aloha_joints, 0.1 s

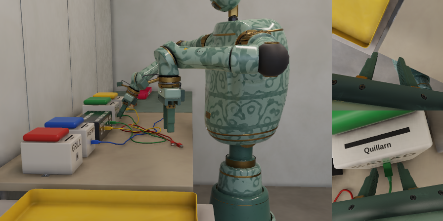R joints 84 82 -111 97 67 -42 -117, 461 -529 56, 48 -13 -87, -28 -96 -1, 42. L joints 77 76 -73 116 121 -110 75, 394 378 184, 1 0 -100, -1 -100 0, 42. Torso joints 383. Base. Camera 631 1486 443, -20 -96 -18, -98 20 0
[1.343, 1.328, -1.281, 2.024, 2.117, -1.928, 1.302, 0.38, 1.469, 1.427, -1.941, 1.694, 1.178, -0.732, -2.035, 0.38, 0.383, 0.000, 0.000, 0.000]

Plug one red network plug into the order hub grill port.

[1.343, 1.328, -1.281, 2.025, 2.117, -1.927, 1.302, 0.38, 1.478, 1.445, -1.934, 1.718, 1.183, -0.752, -2.033, 0.38, 0.383, 0.000, 0.000, 0.000]
